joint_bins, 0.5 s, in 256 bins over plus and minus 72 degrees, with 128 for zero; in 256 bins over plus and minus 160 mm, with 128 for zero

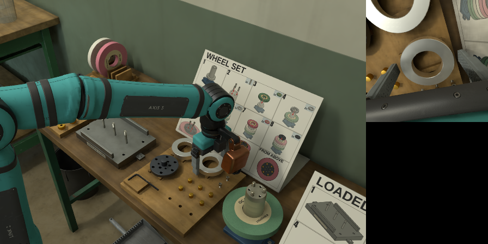R joints 36 0 110 0 70 80, 529 -341 863, -1 0 -100, 90 -44 -1, 104. Base. Camera -211 -608 1644, 70 34 -62, 44 -90 0

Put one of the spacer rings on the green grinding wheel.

128 128 127 128 129 127 177 128 128 128
